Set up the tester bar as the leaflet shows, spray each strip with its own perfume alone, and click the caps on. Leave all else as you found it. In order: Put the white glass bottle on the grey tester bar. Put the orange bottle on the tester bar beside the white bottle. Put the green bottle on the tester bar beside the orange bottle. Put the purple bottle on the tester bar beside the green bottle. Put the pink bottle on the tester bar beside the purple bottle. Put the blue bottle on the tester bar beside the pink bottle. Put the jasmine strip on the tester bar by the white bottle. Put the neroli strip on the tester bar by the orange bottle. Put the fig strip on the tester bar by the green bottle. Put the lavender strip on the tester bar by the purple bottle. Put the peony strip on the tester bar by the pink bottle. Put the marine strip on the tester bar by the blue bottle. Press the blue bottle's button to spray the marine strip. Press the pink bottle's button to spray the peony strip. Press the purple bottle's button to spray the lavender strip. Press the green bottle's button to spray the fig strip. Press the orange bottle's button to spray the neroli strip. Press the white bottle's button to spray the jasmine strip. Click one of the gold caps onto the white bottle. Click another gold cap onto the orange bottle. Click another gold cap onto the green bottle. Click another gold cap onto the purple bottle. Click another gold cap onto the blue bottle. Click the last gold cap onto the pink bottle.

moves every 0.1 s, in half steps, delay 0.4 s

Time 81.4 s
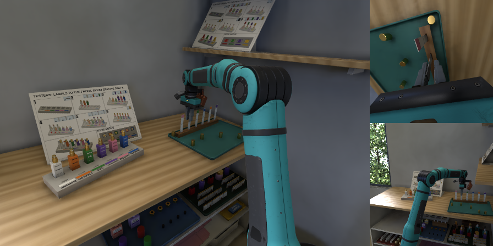C522 R512599505500600499430501572016

R499480499
R500456500
R501416499
R501378499
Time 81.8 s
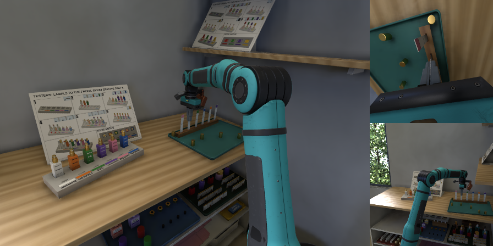C522 R512600505500600499430501572000

R500348497
R496336493
R481338476
R462354455500498500500
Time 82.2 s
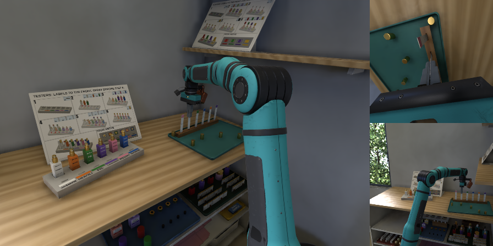C522 R512589505500600499431501572000

R432394423
R409438398500496500500
R395482381500496500500
R389510376500496500500
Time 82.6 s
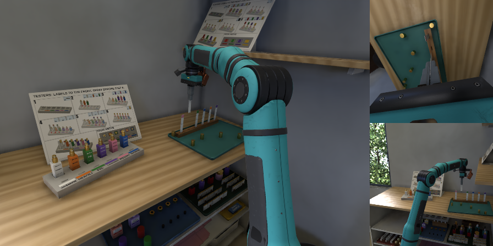C522 R511566503500600499431501572000

R388524374500496500500
R388530375500496500500
R388532374499494501500
R389532374
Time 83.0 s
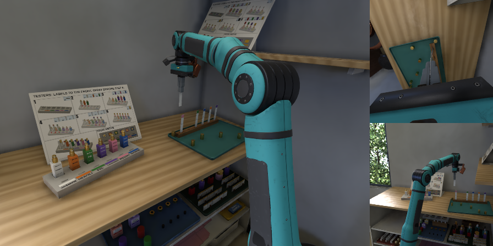C522 R496556488500600500429500571000

R389532374499496501500
R390530376499496501500
R390530376501496501500
R389530376500496503500
